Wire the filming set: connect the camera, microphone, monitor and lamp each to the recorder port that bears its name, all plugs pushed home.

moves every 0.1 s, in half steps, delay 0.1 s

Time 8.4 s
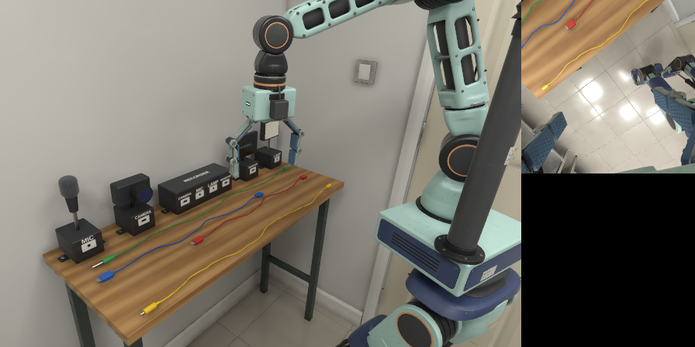C525 R504578425500600501587500550138e586481441

hold
B502502504
B508508513
B515515526
B523523538
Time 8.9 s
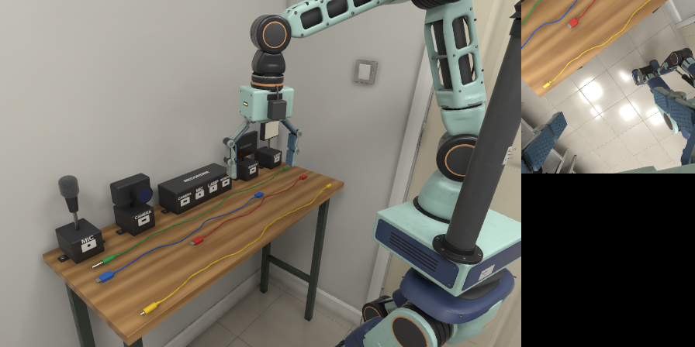C525 R500578421499600500585500553138e581481441

B528528547
B531532554
B532534558
B532534557
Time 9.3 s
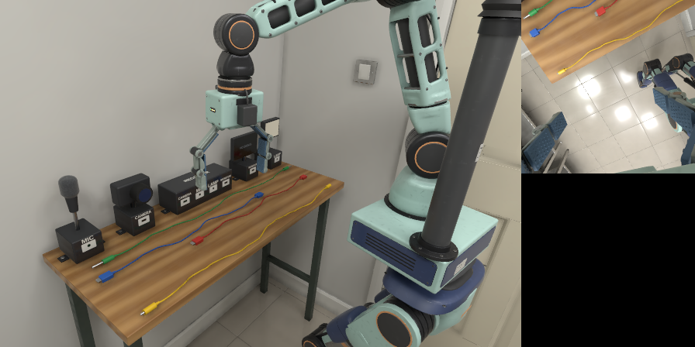C525 R483578406500600500575500566138e561481438

B531531553
B527527547
B521522537
B515515526
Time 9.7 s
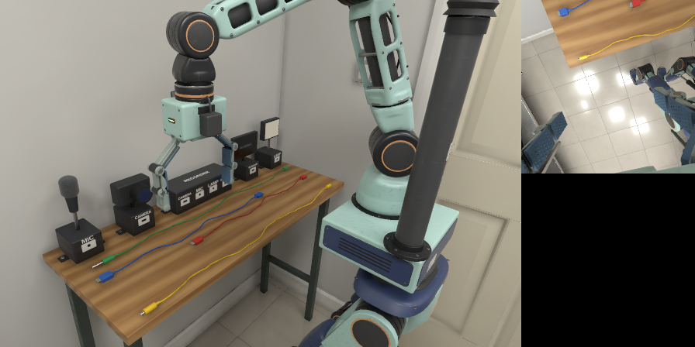C525 R470578391500600501565500576138e542481434

B508508513
hold
hold
hold
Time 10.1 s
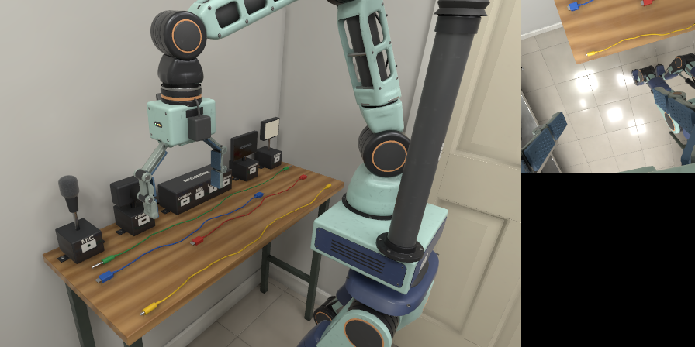C525 R469578388500600500563500577138e539481433

hold
R496502502500500500474
R479510517501500502500
R458524536504500505460
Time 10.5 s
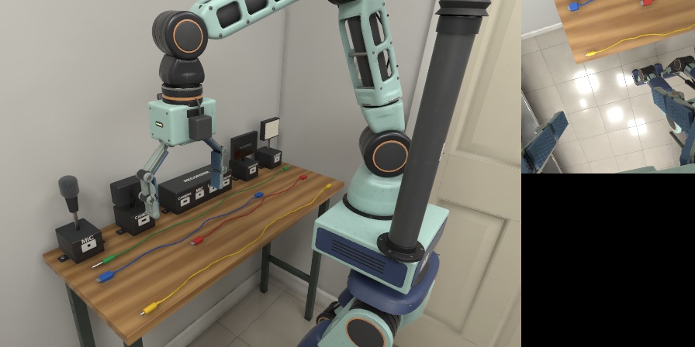C525 R467579389499600501563500577125e538482433

R437538553505496506460
R422546560506488508460
R417554567507476510460
R418558564505466511460
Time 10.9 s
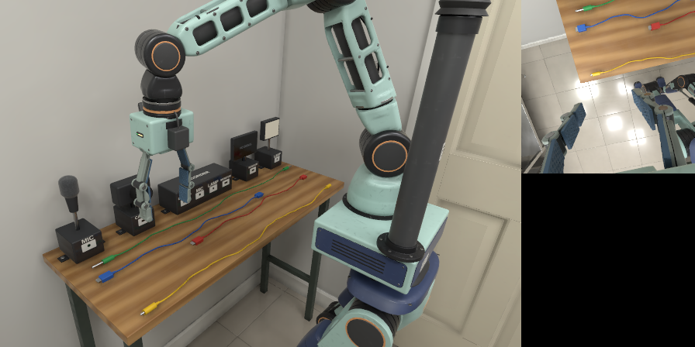C525 R451589402494600505556500583069e528487436

R425560561504456509469
R431560556503450510482
R440558547503446510500
R448552539502446508500
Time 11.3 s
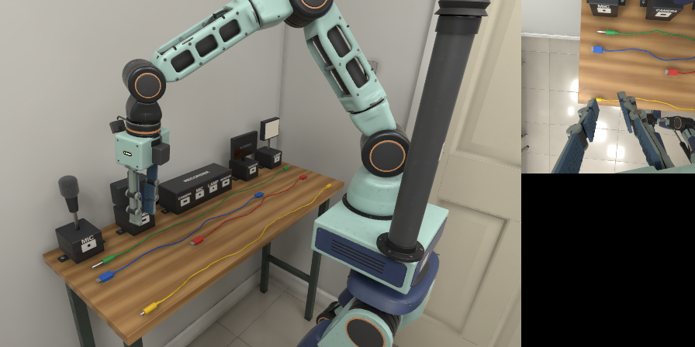C525 R436602414486599503523500597036e518494443

R450550535499446507500
R453550536499446507500e465542552
R455550535499446507500e465548555
R455550535498448505500e466552554
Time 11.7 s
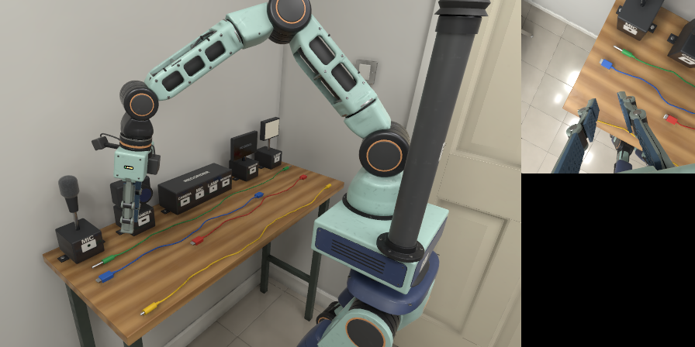C525 R425613422482598497482500598036e510503454

R454552534498448505500e466558554
R455552535498446505500
R455550535498446505500
R452550534496448506500
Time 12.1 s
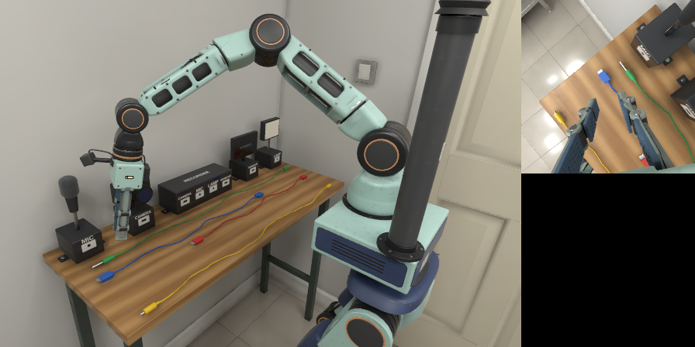C525 R415624430483598488445500584036e502518465

R451558537496452506500
R452560539497460504500
R460552533499476503500
R471540523499490503500
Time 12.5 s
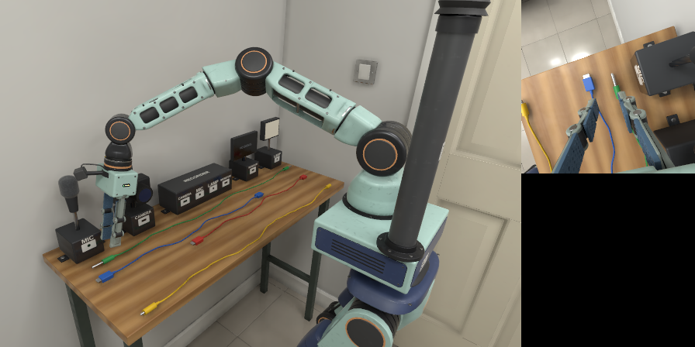C525 R405636438485597481424501564036e495536471

R486520511501496502500
hold
R499500498
R500500500
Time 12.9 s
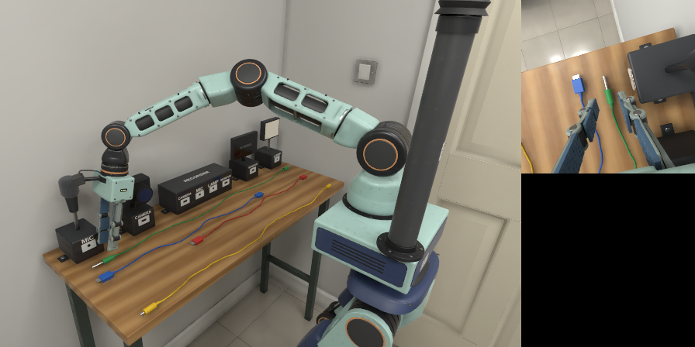C525 R403639439485597481422500563036e494540471

R500504500501500502490
R497518499
R496534497
R498544496
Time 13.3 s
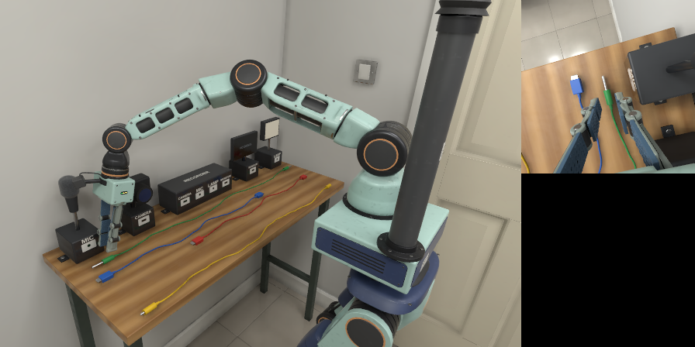C525 R403643439485597481422500563026e493542471

R499540498
R499532498
R499524498
R500514500
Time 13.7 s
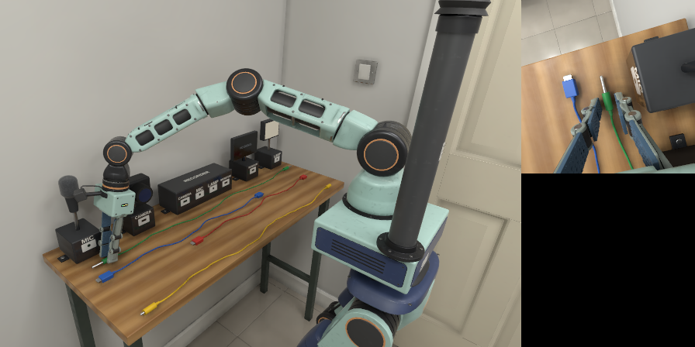C525 R403650438485597481422500563026e491546470

R501506502
R501506502500500500490
R501506502500500500490
R501506502500500500490
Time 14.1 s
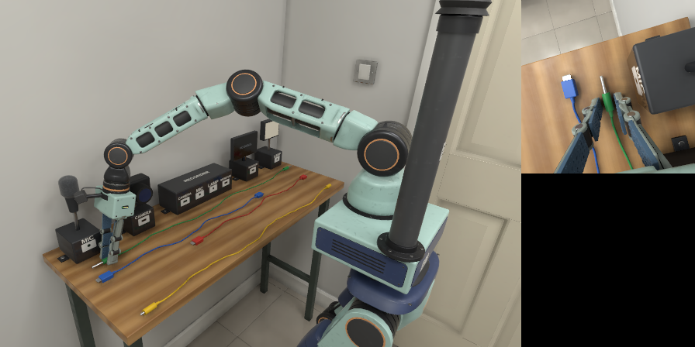C525 R403650438484597481422500563016e492546470

R500506500500500500484
hold
hold
hold
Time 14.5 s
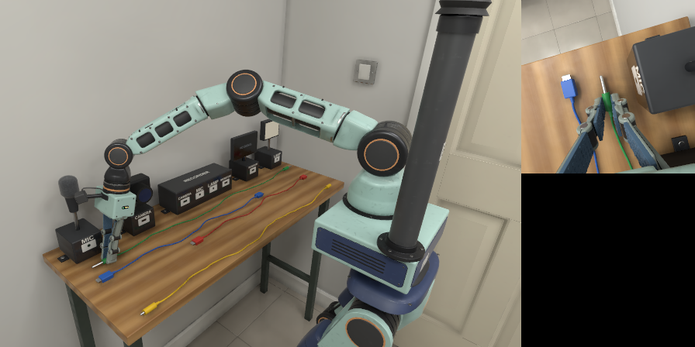C525 R403650438484597481422499563013e492546470

hold
hold
R500504500
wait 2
R505476496
R511448490500506500500
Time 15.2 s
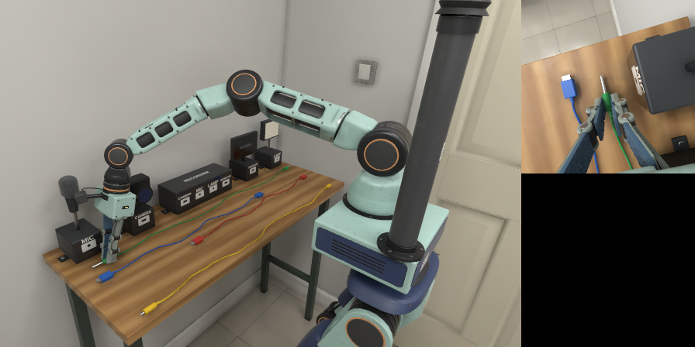C525 R403649438484597481422500563012e492544470

R514432484500522500500e521440501
R518438478499538498500e522432489
R517458476499546498500e516434474
R515476475500550500500e509444464
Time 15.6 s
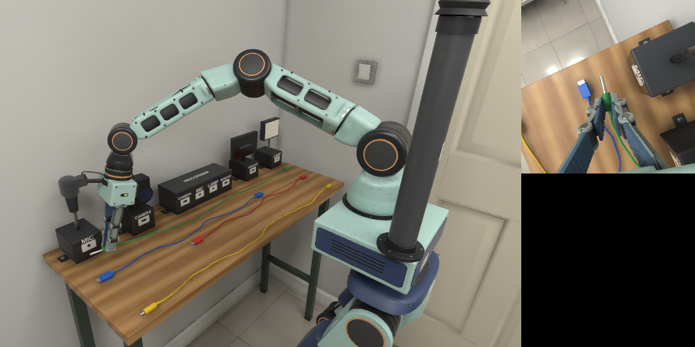C525 R407636434480597485440499580012e496530468

R511490477500552500500
R509494482500552500500
R506496486499554498500
R503496488500554500500
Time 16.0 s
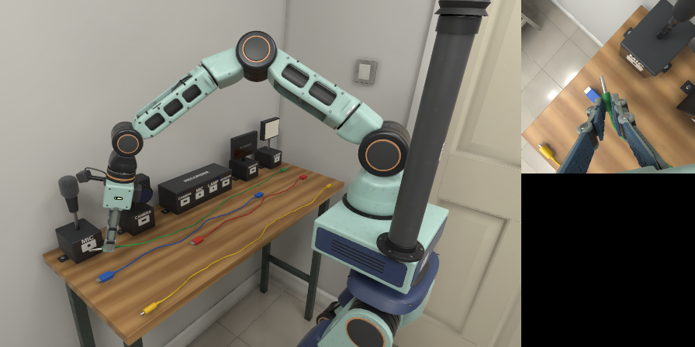C525 R409634430476597494476500597012e497521458

R499498489502554499500
R497496490502552499500
R493496495500552500500
R490496498500552500500
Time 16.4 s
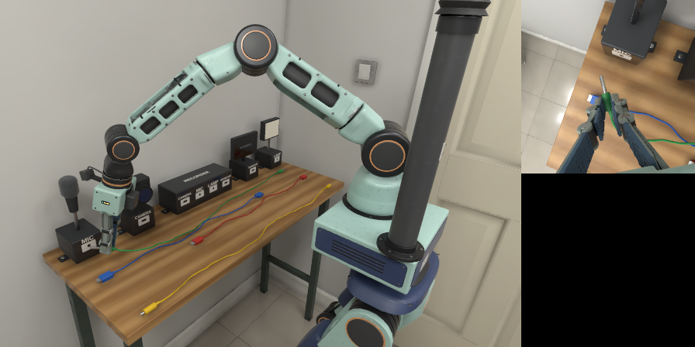C525 R408634428475597504516500599012e496518446

R487500500500552500500
R485504501503550501500
R483514506503546501500
R482524509500540500500
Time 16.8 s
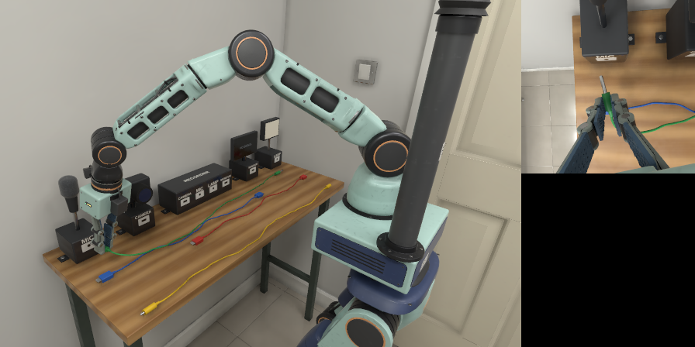C525 R405635428479597513551499586012e493522437

R479534512500528500500
R481536511501514502500
R490524507501506502500
hold
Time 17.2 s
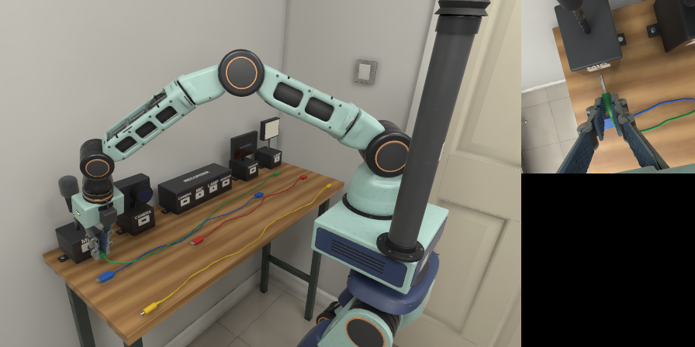C525 R401642430481597516563499578012e489529435

R500498500
hold
hold
R496500502
R493500504498498501500
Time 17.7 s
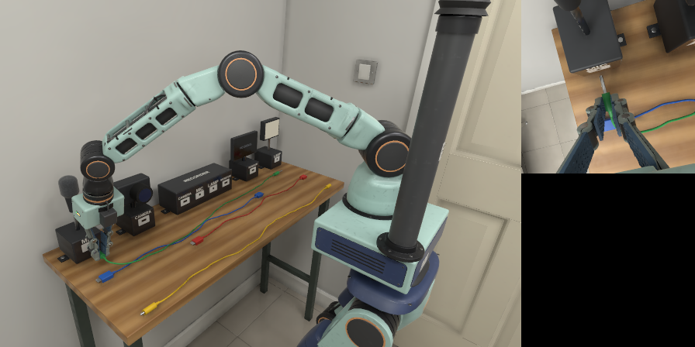C525 R401641431480597516563500578012e489530435

R492500506
R491498509
R492500506
R492502506
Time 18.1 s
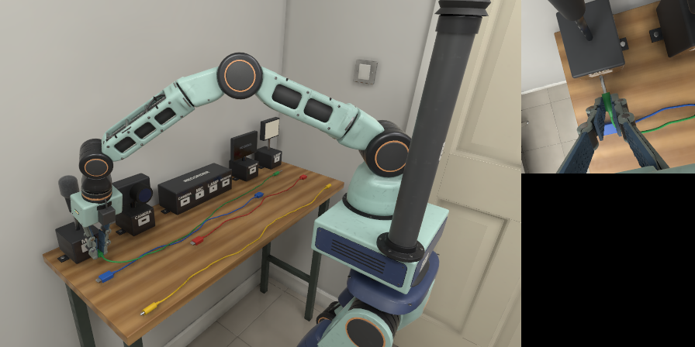C525 R399641432480597515562500578012e488531436

R492500506
R493500508
R490500507500500500500
R490500507
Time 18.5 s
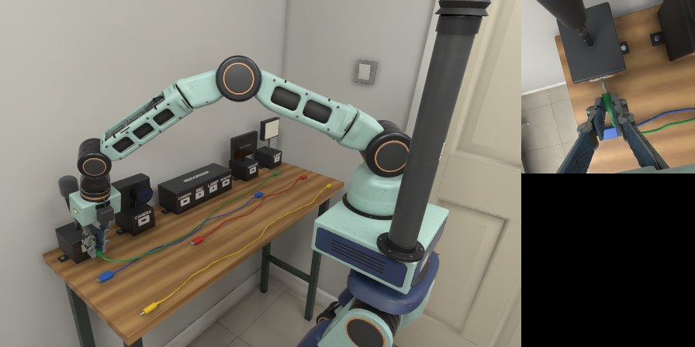C525 R397641433480597515562500578012e488533437

R492500506
R492500506
R488500508
R487500511
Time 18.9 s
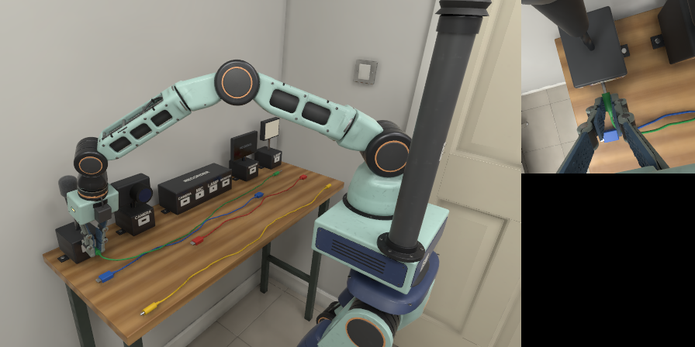C525 R396641434481597515563500578012e487535437

R489500510
R489500510
R487500511
R485500514
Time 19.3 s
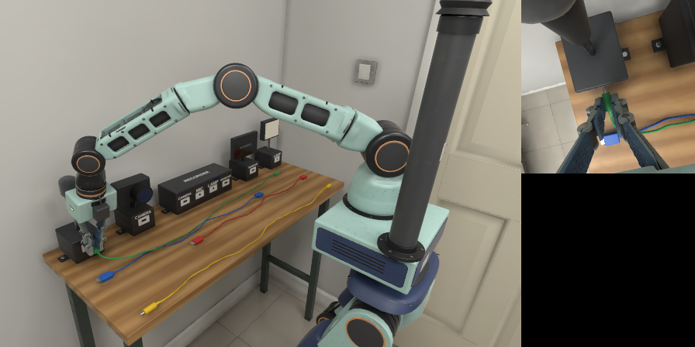C525 R395641435482597515563500578012e486536437

R483500515501500502500
R481500516
R484498517
R486498516501500502500
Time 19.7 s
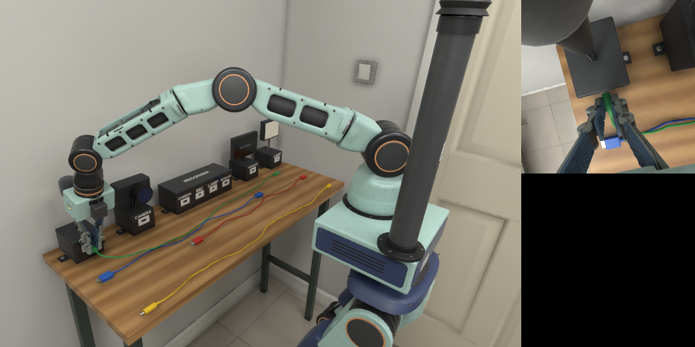C525 R394641437482597515563500578012e486538438

R484498517
R483498519
R485498519
hold
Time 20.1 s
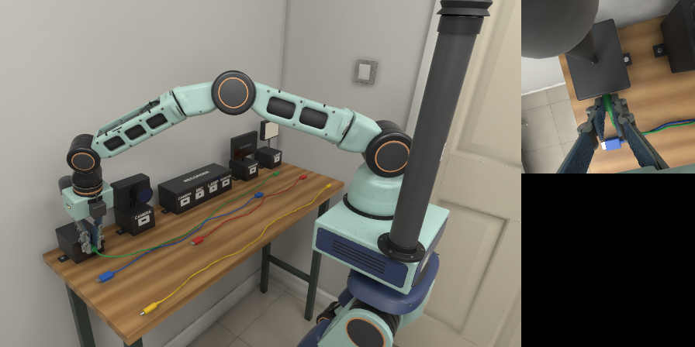C525 R393641437483597514563500578012e485540438

hold
R493498508504502503500
R500500500
R501500497
R500500500500500500514
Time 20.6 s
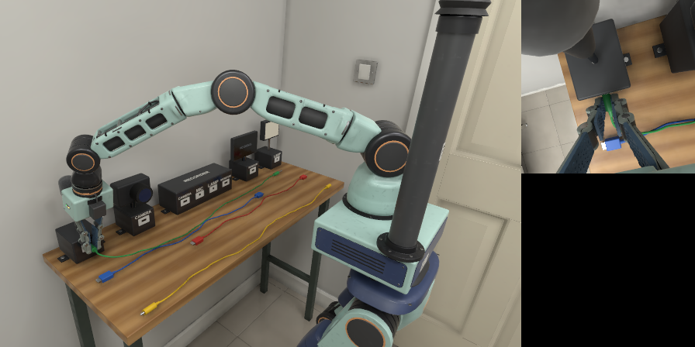C525 R393641437482597516563499578012e486538437

hold
hold
hold
R502500499
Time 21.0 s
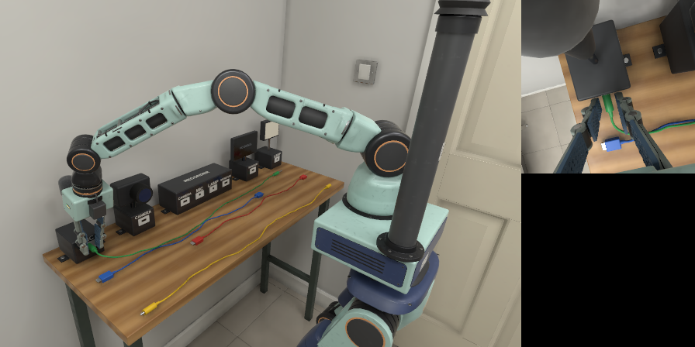C525 R393641437482597515563499578027e485539438

hold
hold
hold
R508474494
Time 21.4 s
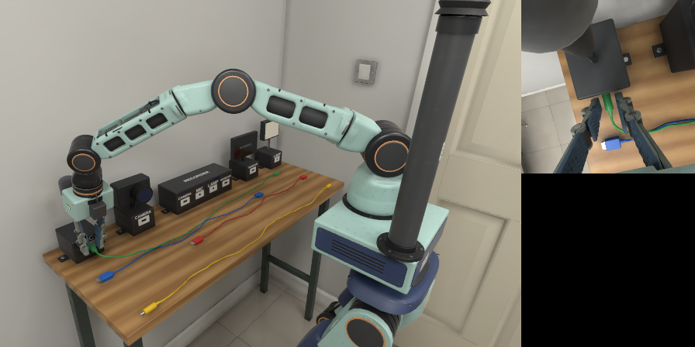C525 R393641437482597516563499578027e486539437

R520448495500504500500
R545446520501512502500
R571464550500518500503
R585482574500524500500
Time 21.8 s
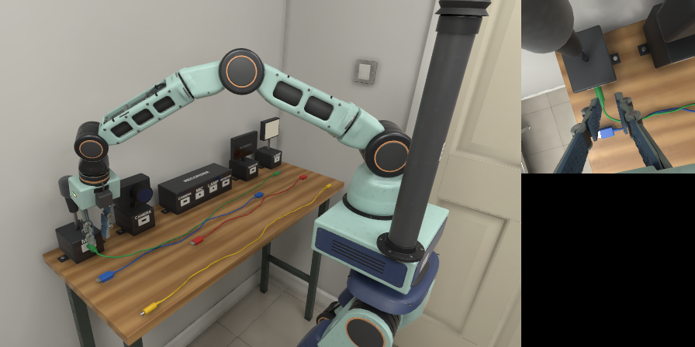C525 R403632441482597517569500573027e492523440

R589492581500528500503
R590498585499528498500
R590498585499528498500
R589498583499528498500e540458532
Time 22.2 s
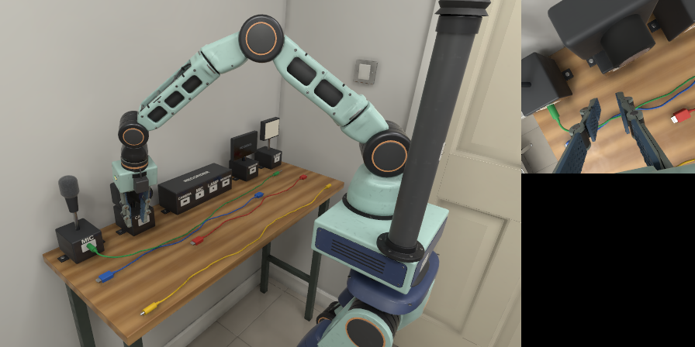C525 R422631459485597520582501557030e502510445

R590498585501528497503
R590498585501528497500
R590498585500530500500
R588498584500528500500
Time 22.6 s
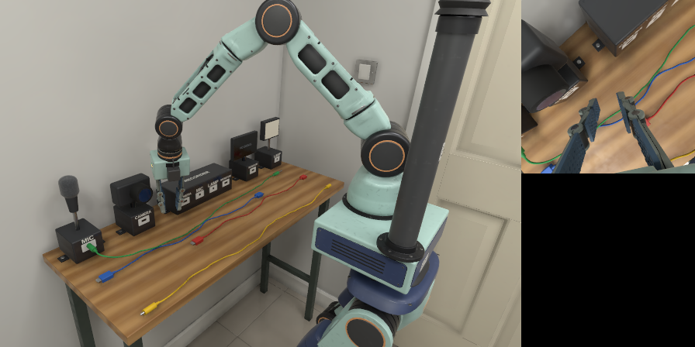C525 R442630478490597522593501538033e511501451

R586498585501528497500
R588498589501530497500
R586498589500528500503
R584500590500528500503
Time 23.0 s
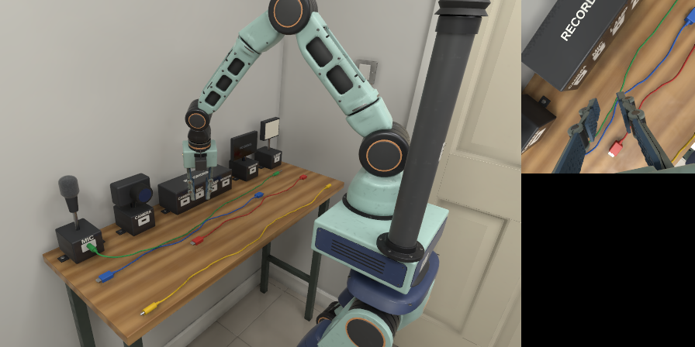C525 R460630497495597524598501518033e518497457

R583500593501528497503e528494540
R580500590502528499503
R581500594500528500500
R578500596500528500500
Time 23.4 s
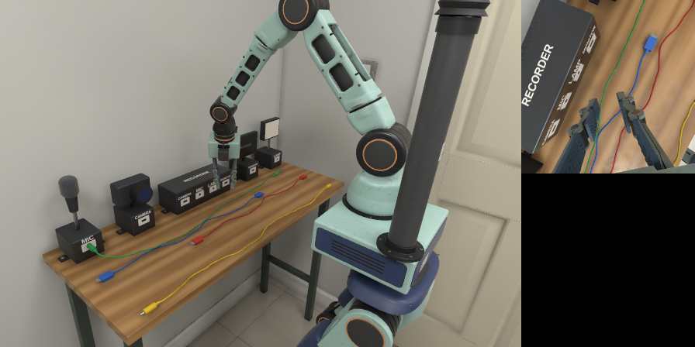C525 R478630517500597525600501496033e524496466

R577502598500528500500
R576502597502528499500
R573502596502528499500
R574502597499528498500
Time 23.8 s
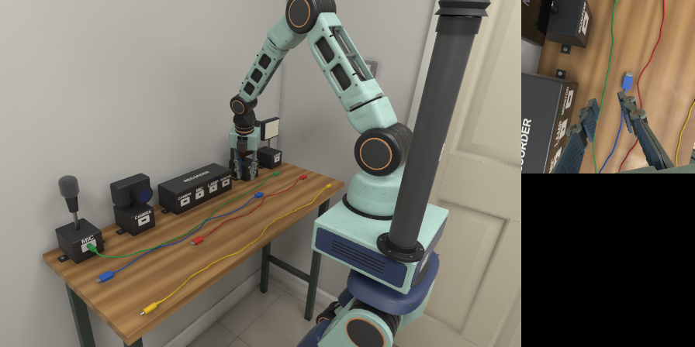C525 R495630538505597524597501475036e529498476

R575502599500528500500
R574504597502528499500e524524555
R574502597502528499500e524530555
R574502597502528499500e524534553
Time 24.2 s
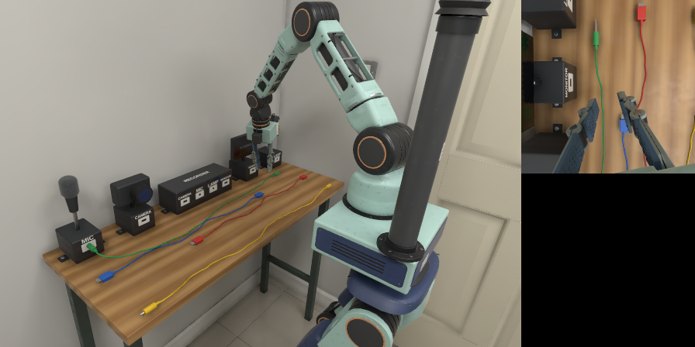C525 R511631560511597522589500455036e534504488

R571504596502528499500
R553514590501524502500
R534524584501520502500
R507530561502510499500
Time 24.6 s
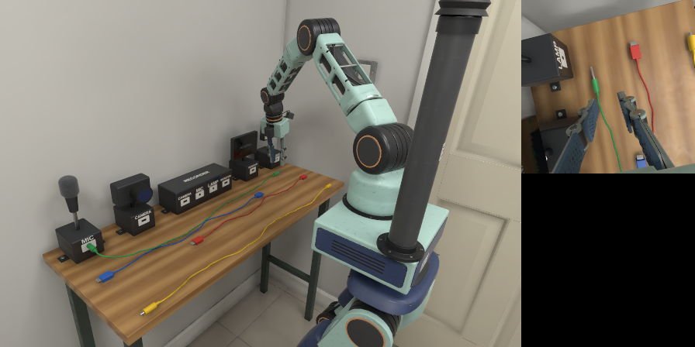C525 R523634580514597519579500439036e538515500

R489530537502504499500
R486518516
hold
hold
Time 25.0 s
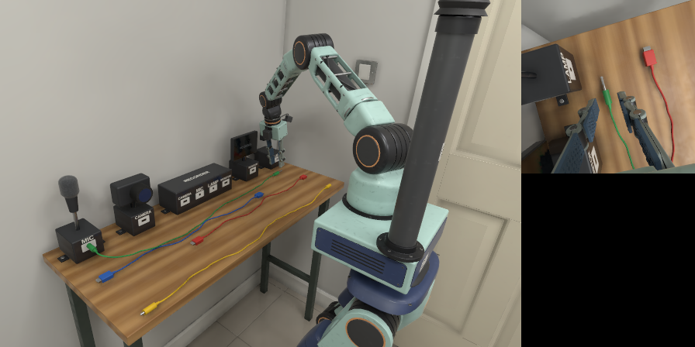C525 R521638585515597519578500437036e536522504

hold
R499520503502498499490
R498538505502496499500
R497546504
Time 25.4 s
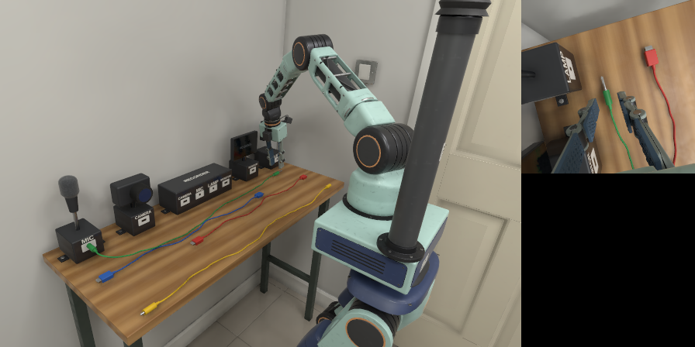C525 R521642586515597520579500439036e535524505

R499542503
R498532501
R500524500
R500514500
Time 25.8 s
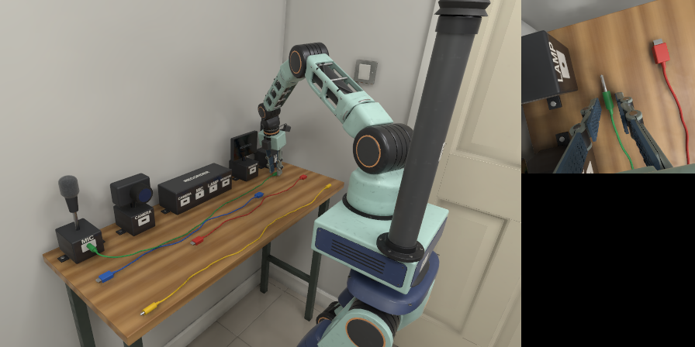C525 R521649586515597520579500439026e534528507

R500506500
hold
R500502500500500500490
R500502500500500500490
R500502500500500500490
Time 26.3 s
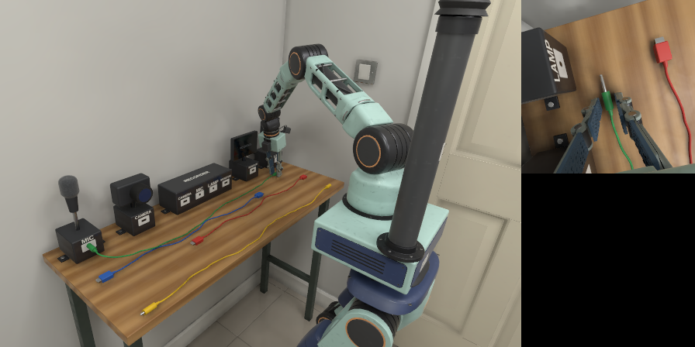C525 R521650586515597520579500439022e534529507

R500500500500500500483
hold
hold
hold
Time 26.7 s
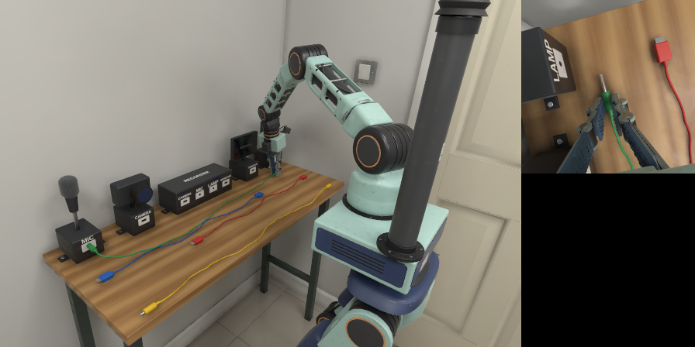C525 R521650586515597520579500439013e534529507

hold
hold
hold
R506472495
R507442483500496500500
